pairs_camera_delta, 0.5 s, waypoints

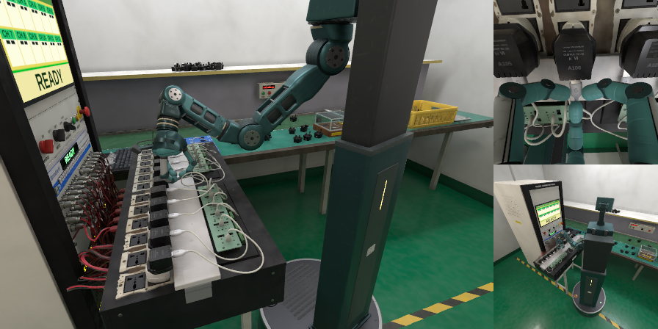R -213 45 812, 11 89 44, 25 -45 86, 15, tips 0 -17 137, 15 9 137, -11 7 135. Base. Camera 540, -2 -91 -41

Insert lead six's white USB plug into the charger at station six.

position x=-5 y=-1 z=-2 rotation rx=+0.0 ry=+0.0 rz=+0.1 grip=-15 thumb thumb_x=+0 thumb_y=+6 thumb_z=-4 index index_x=-8 index_y=-5 index_z=-6 middle middle_x=+5 middle_y=-3 middle_z=-2 | base forward=+0 left=+0 turn_left=+0.0
